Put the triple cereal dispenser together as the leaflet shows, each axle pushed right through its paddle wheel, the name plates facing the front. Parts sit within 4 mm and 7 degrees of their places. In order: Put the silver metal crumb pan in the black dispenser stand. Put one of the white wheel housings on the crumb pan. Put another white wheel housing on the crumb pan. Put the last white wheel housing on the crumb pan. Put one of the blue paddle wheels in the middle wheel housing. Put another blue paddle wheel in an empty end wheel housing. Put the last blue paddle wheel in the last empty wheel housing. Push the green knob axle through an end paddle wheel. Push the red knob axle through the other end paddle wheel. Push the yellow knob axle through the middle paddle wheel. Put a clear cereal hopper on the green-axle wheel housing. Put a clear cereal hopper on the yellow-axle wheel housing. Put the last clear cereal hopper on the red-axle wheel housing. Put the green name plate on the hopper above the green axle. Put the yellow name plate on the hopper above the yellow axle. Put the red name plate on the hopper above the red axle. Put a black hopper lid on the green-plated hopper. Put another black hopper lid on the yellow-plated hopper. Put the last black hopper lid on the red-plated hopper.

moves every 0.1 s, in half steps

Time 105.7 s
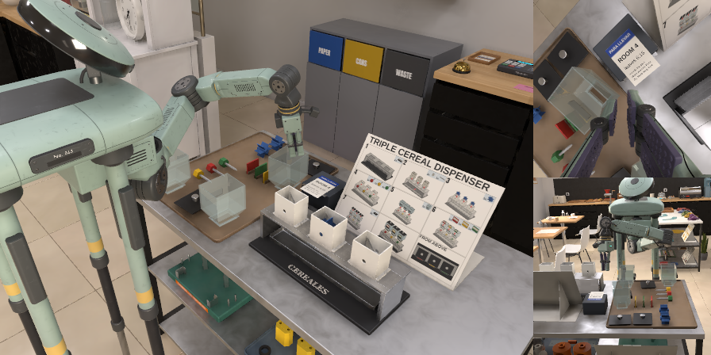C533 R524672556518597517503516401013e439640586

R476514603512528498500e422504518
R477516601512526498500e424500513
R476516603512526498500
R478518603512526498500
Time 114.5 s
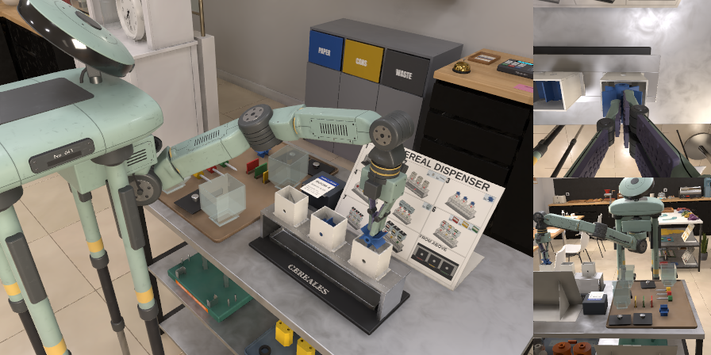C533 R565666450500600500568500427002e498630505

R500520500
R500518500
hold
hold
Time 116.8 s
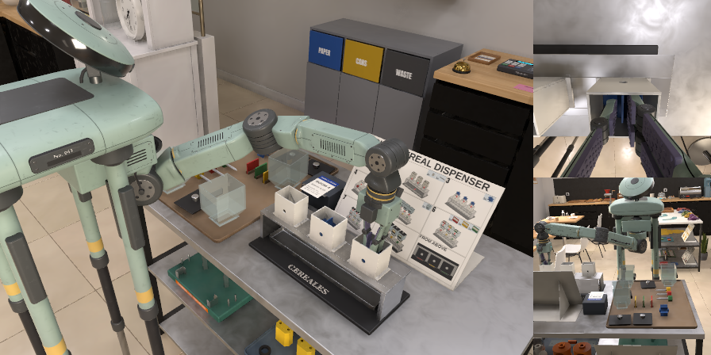C533 R565681451500600501568501427013e500635511

R500474500
R500446500
R498432501
R495438510
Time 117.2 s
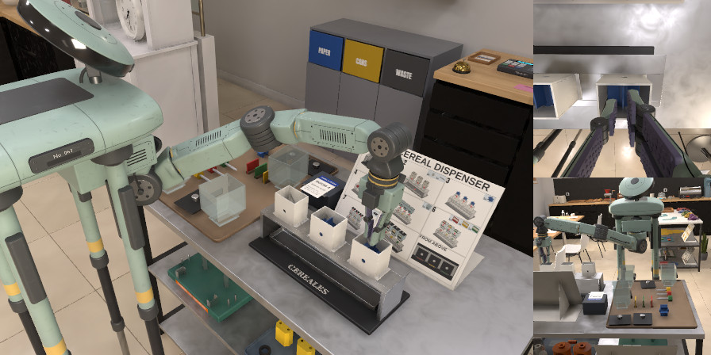C533 R565670451500600501568501427013e499632508

R486454532
R476472559
R466486581
R459492596500504500500
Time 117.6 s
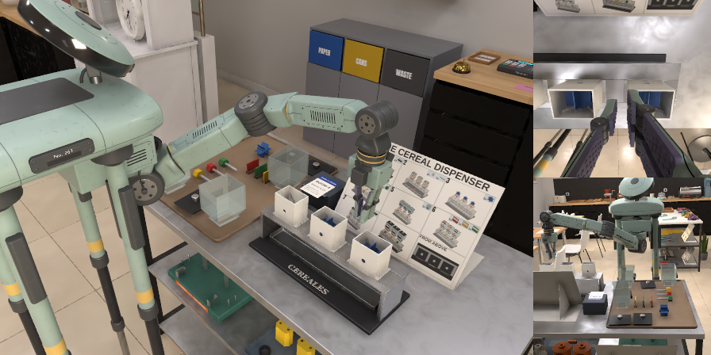C533 R559664465501600501568500427013e495627520

R456496601501512497500e461492610
R457498603505518496500
R456502606507526496500
R456504601509530497500
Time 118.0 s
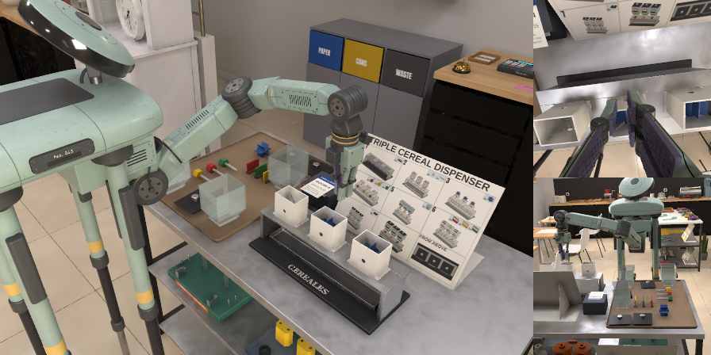C533 R549664487505600504556501417013e484625543

R456506601509532497500
R455506604509534497500
R457508603509532497500
R457510603511532496500
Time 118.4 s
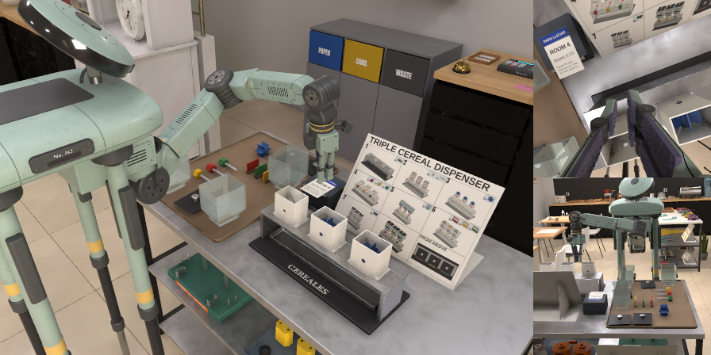C533 R540665509511599510535505406013e470625561

R457510603512532498500
R455510604512532498500e429524564
R457512603512532498500
R457514603514532497500
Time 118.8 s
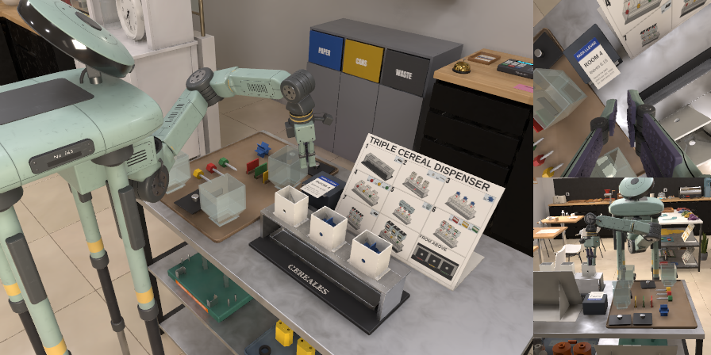C533 R530668532517597515511514402013e454630576

R456514601515530499500
R458514601513530500500
R457516603515532499500
R458516601515530499500
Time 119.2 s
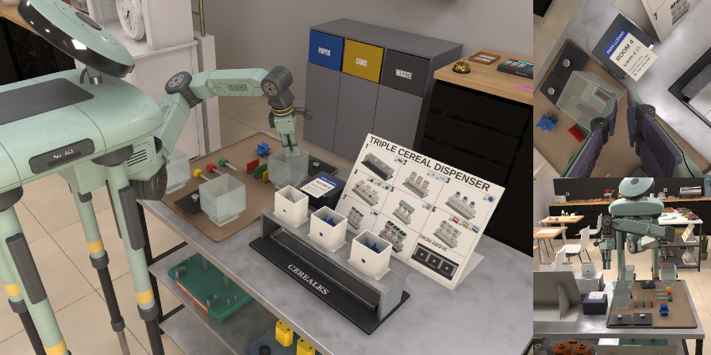C533 R521671554522595521488524404013e435637586

R458518599515530501500
R456520601515530501500e417544524
R456522601517530501500e417546518
R458522601517530501500e417544511
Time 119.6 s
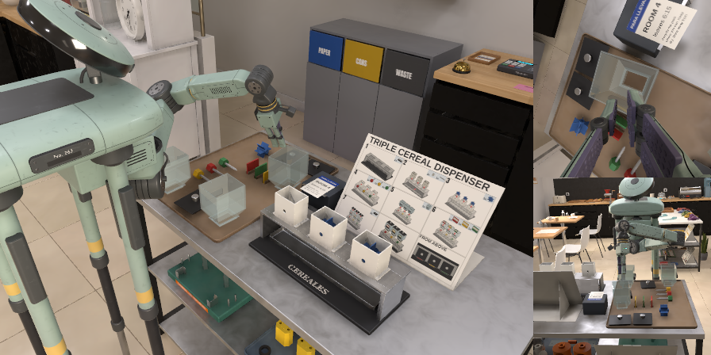C533 R511675576527593526467535412013e417646591

R458524601517530501500
R459526598517528501500
R456530601520528502500
R458532599520528502500
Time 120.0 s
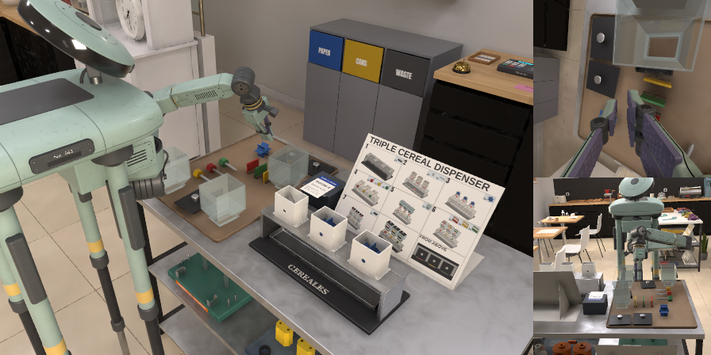C533 R502681598533589531449545427013e399655591

R458534594518526502500
R459540592516522503500
R461548591510516503500
R465554584504508501500
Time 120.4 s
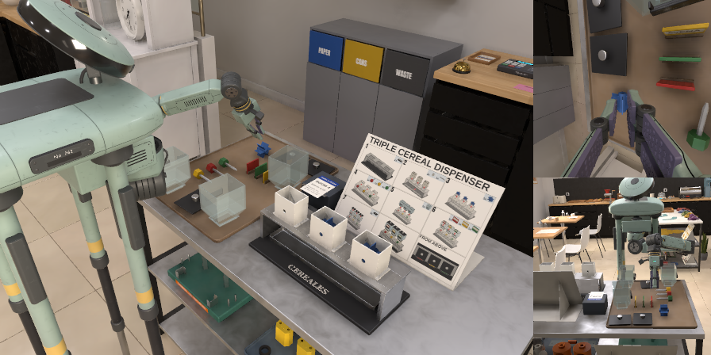C533 R493691618536587534438549439013e387664588

R471552569
R478540548
R489522525
R496508506
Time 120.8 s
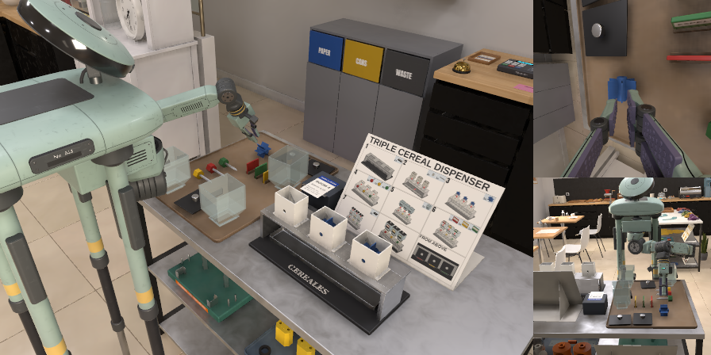C533 R489698627536587534438550440013e382670587

hold
hold
R508516506e510514503
R515532514
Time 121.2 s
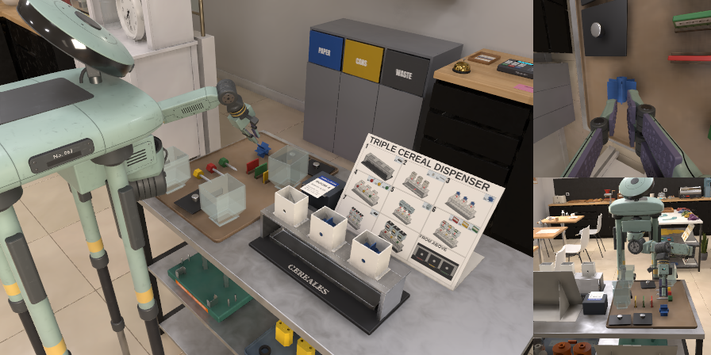C533 R490700628536587535438550440013e383671587

R518544517
R518544517
R518538515
R515534512
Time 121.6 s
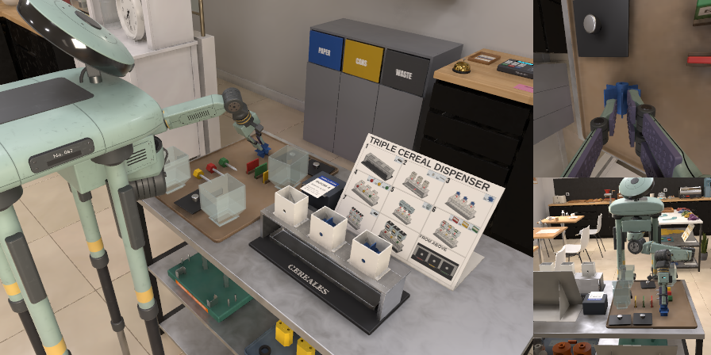C533 R494709631536587534438550440013e386676588

R507520508
hold
hold
R500500500500500500487
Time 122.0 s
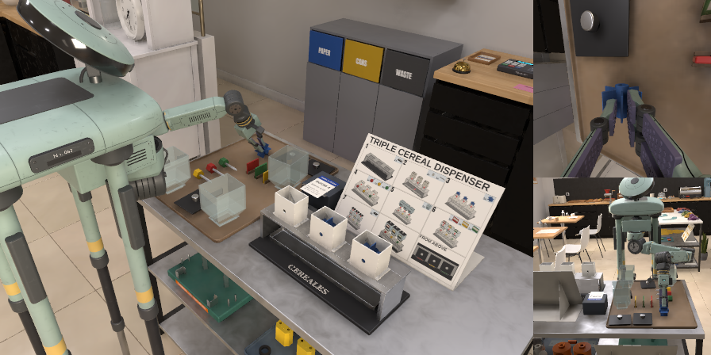C533 R495711632536587535438550440013e387677588

R500500500
hold
hold
hold
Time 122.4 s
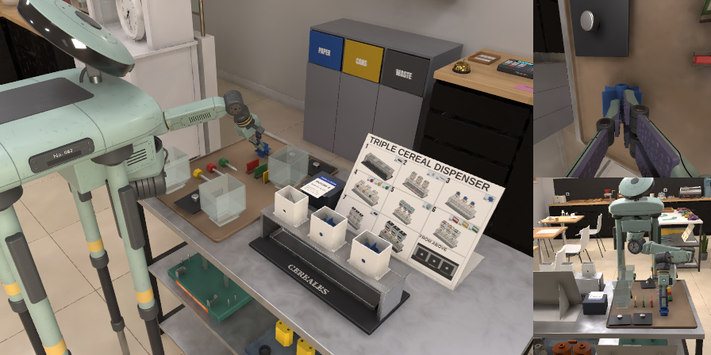C533 R495711632536587534438550440002e387677588

hold
hold
hold
R500472500500496500500
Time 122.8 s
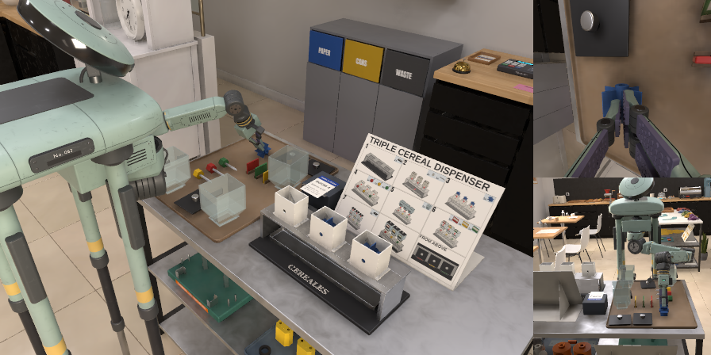C533 R495711632536587534438550439002e387677588

R501444496496492499500
R501418485489484499500
R504404475484476497500
R509406457482472498500
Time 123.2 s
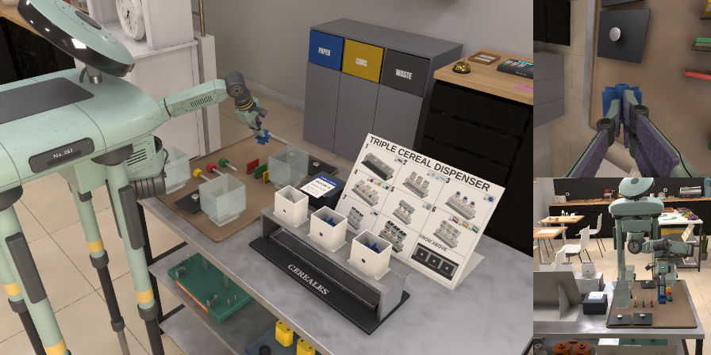C533 R495692628533589532448545427002e390667590

R512414437480472498500
R517428418483470499500e535454505
R519440407483470499500
R518452399481470500500
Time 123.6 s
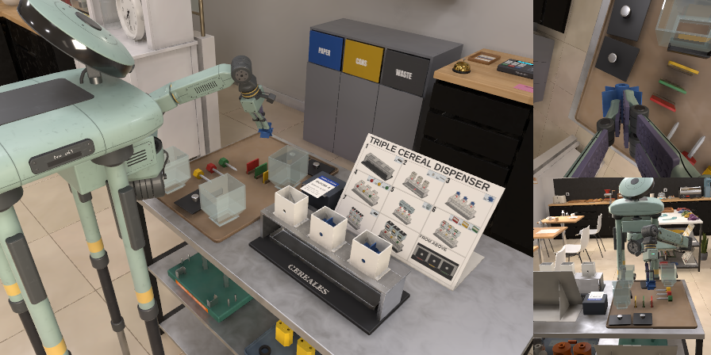C533 R499677610527592527467535413002e398657591

R518460397481470500500e532442495
R520468396484470501500e530430490
R521470394484470501500e537436490
R520474392484470501500e544452492
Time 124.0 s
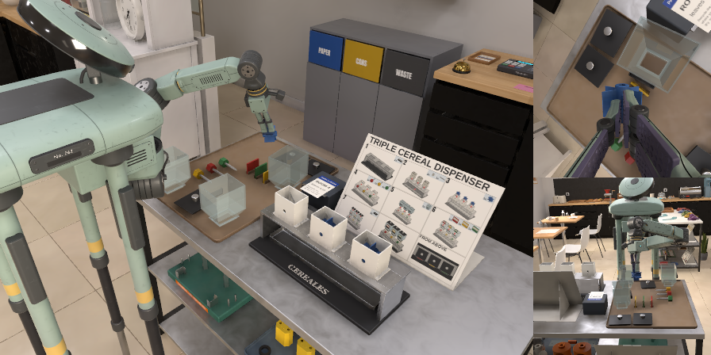C533 R503670587522595521488524404002e405643589

R520476392484470501500
R521478394486470503500
R522478391486468503500
R520480392486468503500e562462483
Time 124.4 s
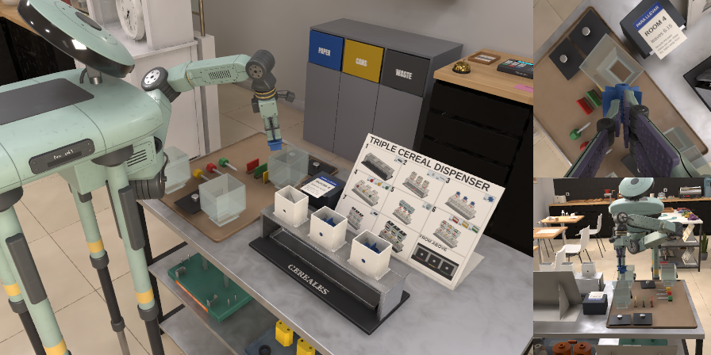C533 R508665563516597516511515402002e416633586

R520482392486470503500e567474486
R520482392487470504500e567470479
R522482389487468504500
R522482389487468504500e569466468
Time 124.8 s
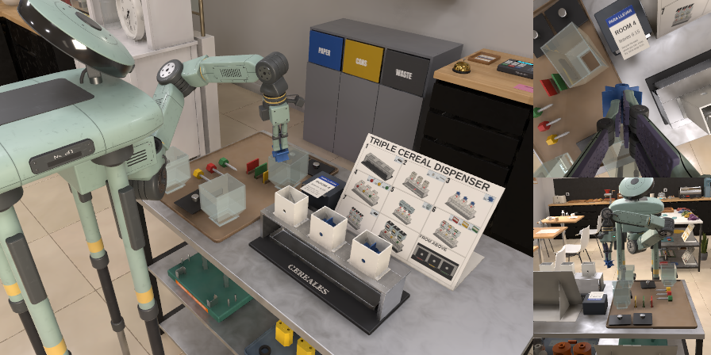C533 R512661540510599510533506406002e431626581

R521482394489468504500e582490474
R520486392489468506500e587496470
R520488390489468506500e589498463
R520490392491468505500e583498459
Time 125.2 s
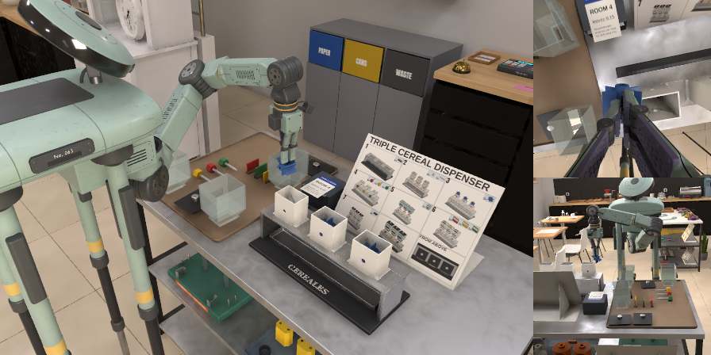C533 R517658516504600504555501416002e449623574

R519496401491470505500e579504458
R517510418491476505500e569516468
R512522441495482504500e546516480
R505516471496490501500
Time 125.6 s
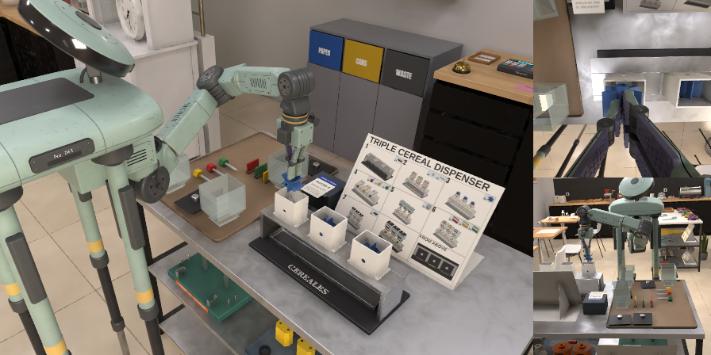C533 R520660500500600501568500426002e464625567

R501506491
hold
hold
R499514498
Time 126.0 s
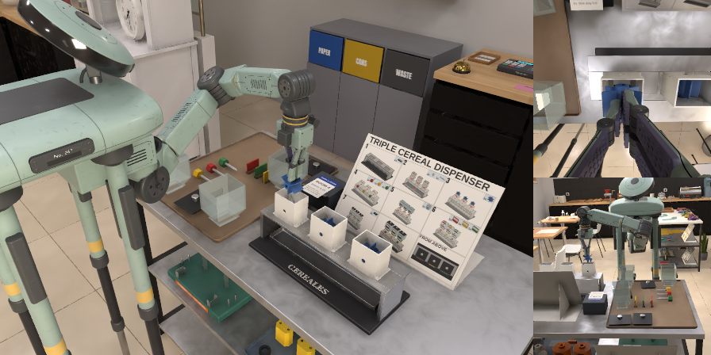C533 R520661500501600500568499427002e464625567

R497526497502500499500
R497528499
R500522500
R500522500
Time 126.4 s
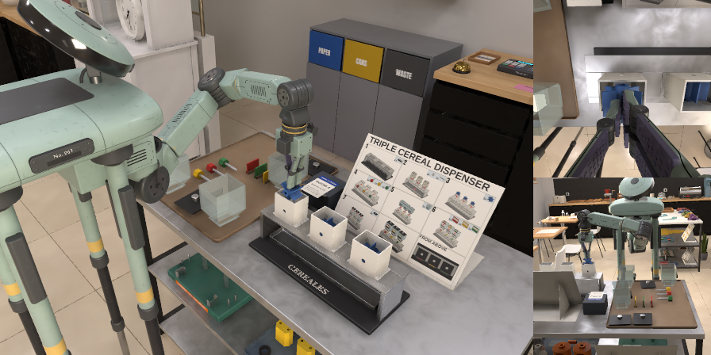C533 R519666499501600501568500427002e464627568

R500520500
hold
R500502500
R500500500
hold
R500502500
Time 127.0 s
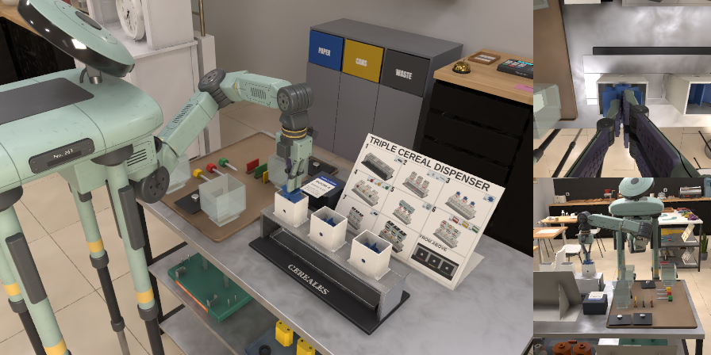C533 R519668499501600500568500427002e464628568

R500516500
R500530500
R500536500
R500538500
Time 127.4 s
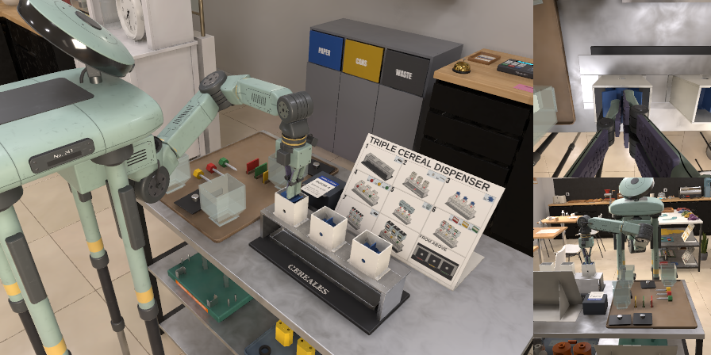C533 R519675499501600501568500427002e465630569

R500536500
R500532500
R500520500
hold
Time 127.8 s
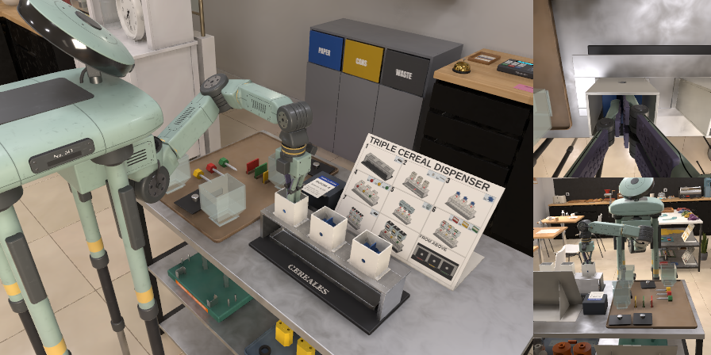C533 R519680499501600500568500427002e465633570

R500500500
hold
R500500500500500500510
R500500500500500500507
hold
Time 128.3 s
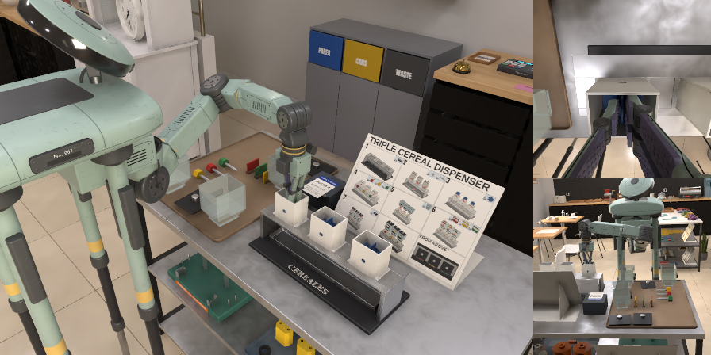C533 R519680499501600500568500427012e465633570

hold
hold
hold
R500474500
R500448500
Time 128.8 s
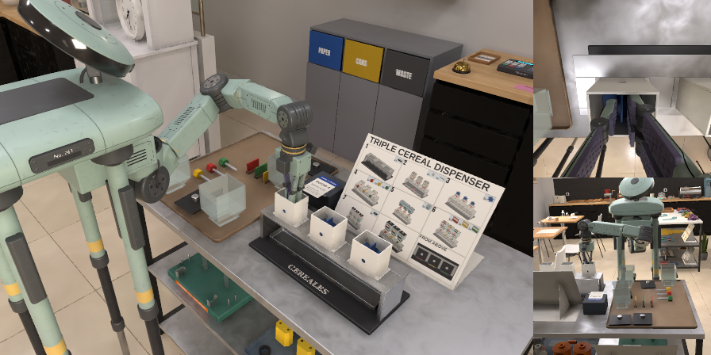C533 R519678499501600500568500427013e465632570

R497436503e497480491
R494438508498502501500
R488454527497510503500
R479474551497518503527
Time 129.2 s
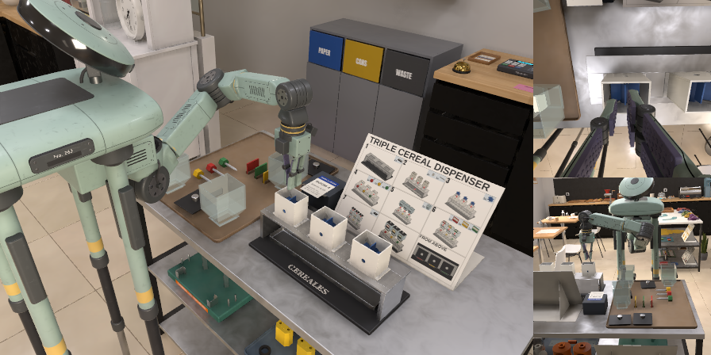C533 R518666502500600499566499425013e462629570

R467490577494526506500
R459500592492532507500
R459508596492534507500e428532550
R458514594492532507500e417514541
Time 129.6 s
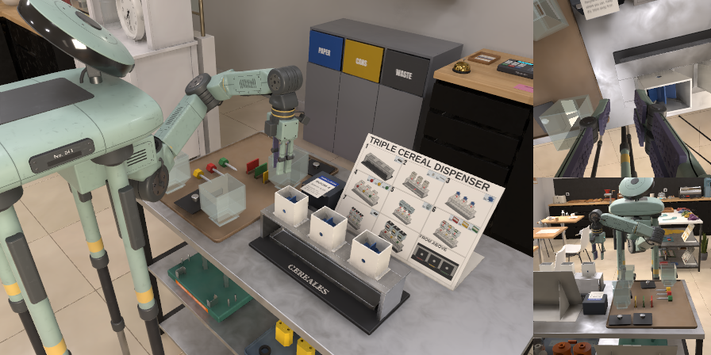C533 R510665520496600494548497412036e450636581

R457518597490532508500e413512536
R459522596489534506500e412502526
R459524598489534506500e411494518
R458524594489532506500e422496512
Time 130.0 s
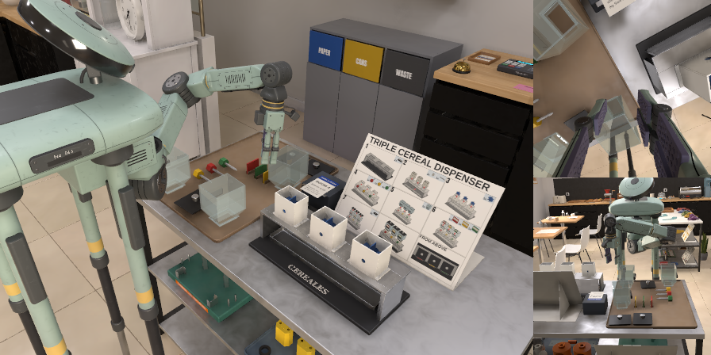C533 R501670542489599488525491404040e430637587

R460524594489532504500e431502509
R461528596488534502500e436502505
R459528592488532502500e444500502
R459530592488532502500e451500500
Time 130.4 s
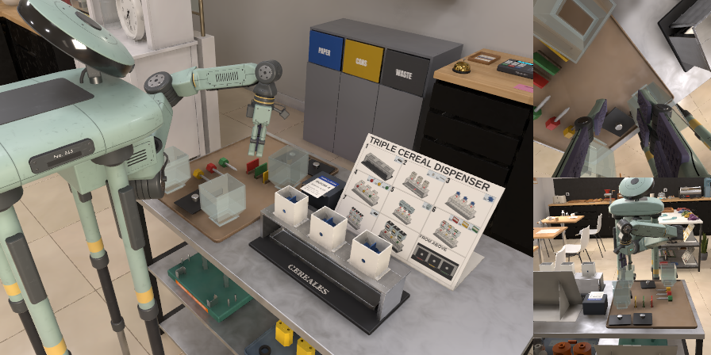C533 R492676562483597481501481402040e416638588

R459530592488532502500e461500498
R460532594486532503500e467496496
R460532594485532501500e476498498
R460536594485534499500e483504499
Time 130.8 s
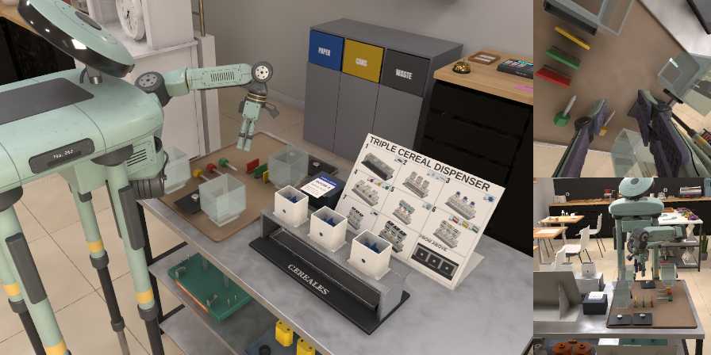C533 R483682582476594475478470407040e408638588

R462538593485532499500e492504501
R462538593487532498500e500498500
R461540589487532498500e506508504
R462542587485530499500e515512506
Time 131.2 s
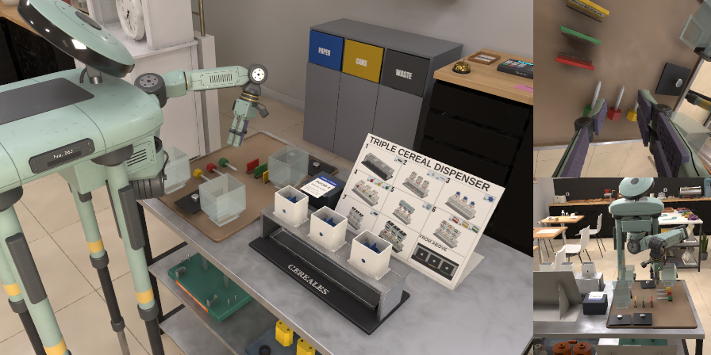C533 R474691602471591470457460419040e407639588

R466548586484530497500e523508505
R469550582484530497500e532512506
R474544566487524498500e530518507
R481534549491518499500e527510504
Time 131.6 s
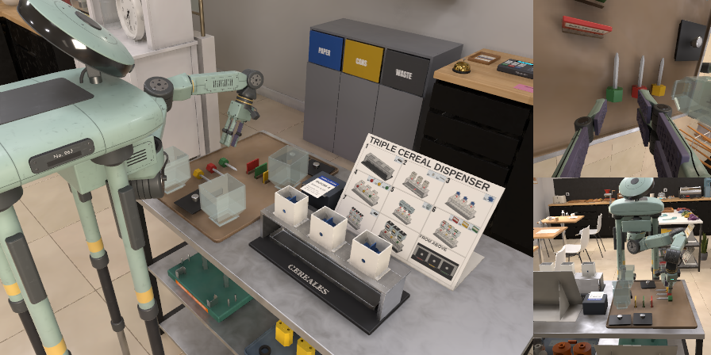C533 R466701620466587465442451435040e413643590

R490520527496512499500e516500499
Re508494497
hold
hold
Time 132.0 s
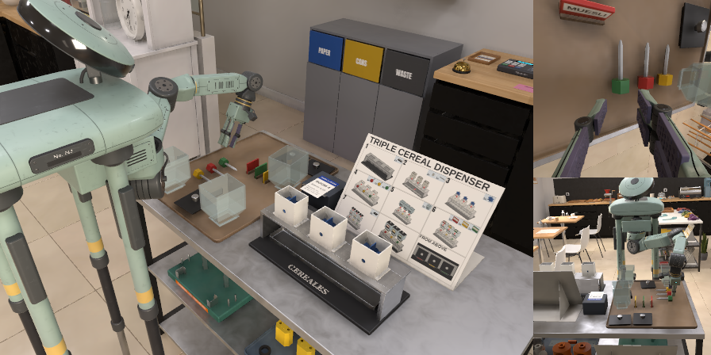C533 R465703623464586464438449440040e416643590

hold
hold
R496516495
R490534489
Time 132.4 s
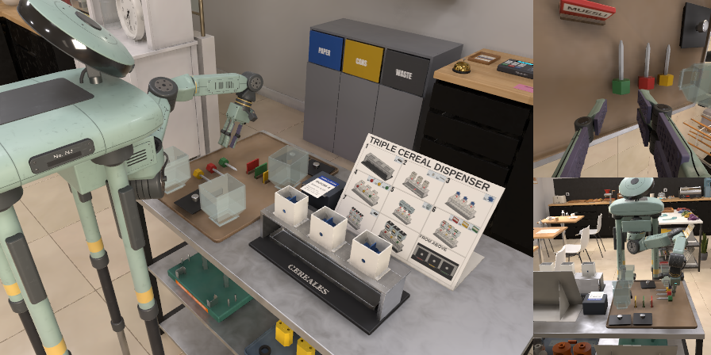C533 R465705623464586465438450439040e415643590

R484544484
R482544483
R483540482
R485534486
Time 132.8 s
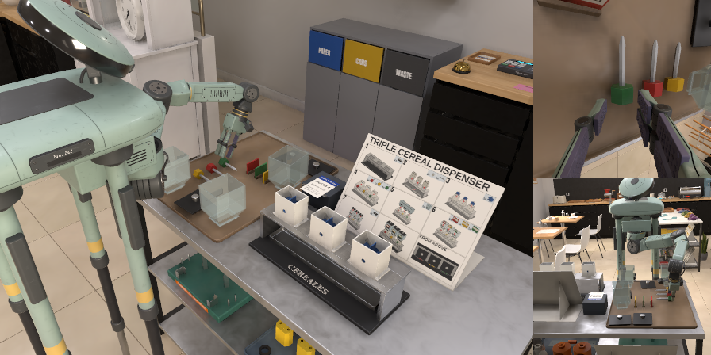C533 R461714619464586465438450440040e409646590

R491520492
hold
hold
R500500500500500500481
